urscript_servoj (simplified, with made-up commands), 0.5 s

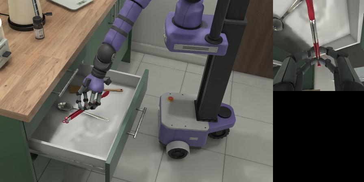R joints -51 63 2 70 -10 18 -75, 515 577 174, 32 36 -87, -72 69 2, 4, tips 18 -13 143, 18 7 141, -18 6 143, -18 -10 145. Torso joints 521. Camera 320 1575 1178, -1 -74 -67, -100 -4 6
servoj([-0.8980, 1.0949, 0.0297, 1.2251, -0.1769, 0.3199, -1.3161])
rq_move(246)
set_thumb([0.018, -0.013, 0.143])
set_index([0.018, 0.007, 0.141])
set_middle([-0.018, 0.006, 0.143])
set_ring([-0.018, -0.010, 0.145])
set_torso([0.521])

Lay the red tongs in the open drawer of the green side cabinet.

servoj([-1.1075, 1.4261, -0.2441, 0.9109, -0.0982, 0.3169, -0.9252])
rq_move(255)
set_thumb([0.018, 0.004, 0.134])
set_index([0.018, -0.016, 0.127])
set_middle([-0.018, -0.025, 0.121])
set_ring([-0.018, 0.024, 0.121])
